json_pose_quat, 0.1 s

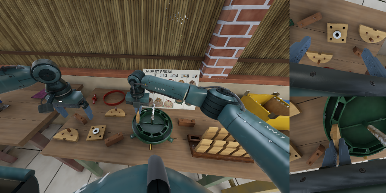R 470 78 161, 1 1 -100, 0 -100 -1, 7. L 358 329 236, 0 0 -100, 0 100 0, 110. Base. Camera 114 8 574, 76 7 -64, 9 -100 0
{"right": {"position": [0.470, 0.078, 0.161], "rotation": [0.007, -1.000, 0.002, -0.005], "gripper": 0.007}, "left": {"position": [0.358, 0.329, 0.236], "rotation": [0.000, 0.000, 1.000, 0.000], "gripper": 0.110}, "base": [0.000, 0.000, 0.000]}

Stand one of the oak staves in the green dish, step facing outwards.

{"right": {"position": [0.470, 0.077, 0.160], "gripper": 0.022}, "left": {"position": [0.359, 0.329, 0.236]}}
